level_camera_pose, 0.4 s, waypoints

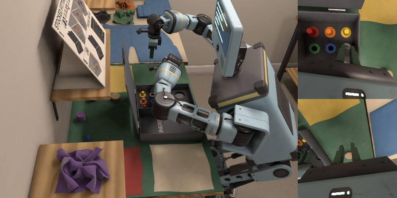R 49 984 1465, -6 100 0, 4 0 100, 22. L 60 1069 1262, -43 90 5, 12 0 99, 15. Base. Camera 1126, 2 67 74, 100 -3 0
R512746616494600500504500600022 L515767565457590505512500599015 B500500500

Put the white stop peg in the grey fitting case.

L515768565457590505512500599009
